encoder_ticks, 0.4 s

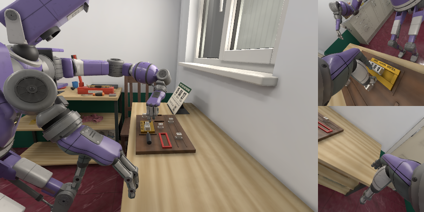R joints 36 71 10 136 60 -83 40, 440 -310 108, 0 0 -100, 100 0 0, 96, tips 15 -12 123, 21 106 124, 4 106 125, -13 107 122. L joints 126 42 -98 69 130 -84 -93, 549 184 71, 0 0 -100, 44 90 0, 14, tips 15 -26 124, 15 -68 125, 6 -43 74, -10 -40 66. Torso joints 293. Camera 528 -614 372, 7 96 -28, 100 -6 4
2456,2858,2157,3593,2725,1107,2506,96,15,-12,123,21,106,124,4,106,125,-13,107,122,3476,2520,934,2837,3531,1098,993,14,15,-26,124,15,-68,125,6,-43,74,-10,-40,66,293

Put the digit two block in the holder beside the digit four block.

2457,2859,2158,3593,2727,1106,2507,96,15,-12,123,21,106,124,4,106,125,-13,107,122,3541,2651,852,3055,3438,1447,1467,14,15,-26,124,15,-67,125,6,-43,74,-10,-40,66,292
